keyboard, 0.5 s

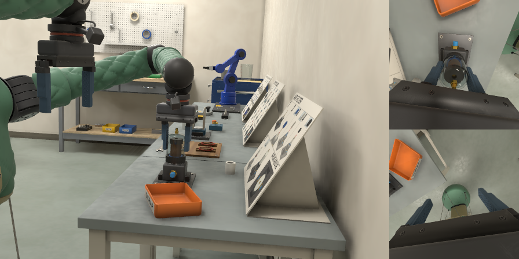R -247 106 825, 0 100 0, -41 0 -91, 110. L -41 259 1173, 0 100 0, -97 0 26, 54. Camera 1166, 1 17 98, 100 -5 0

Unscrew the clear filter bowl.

L> q60 x10
